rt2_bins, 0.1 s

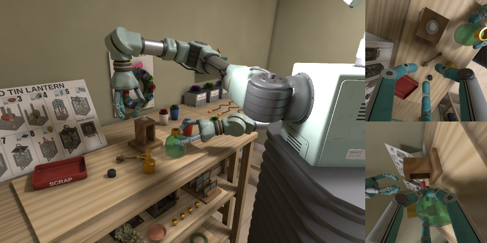R 321 438 76, -1 98 -21, -50 -19 -85, 49, tips 0 -8 147, 9 3 147, -69 39 148. L 269 621 188, 1 -1 -100, 14 -99 1, 42, tips 0 29 147, 25 -15 147, -26 -15 146. Base. Camera -471 429 450, 93 -1 -37, 0 -100 2

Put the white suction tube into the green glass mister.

0 128 128 128 128 128 128 194 128 128 128 128 128 128 128 128 128 142 120 127 128 128 122 178 128 128 128 128 128 128 128 128 128 128 128 128
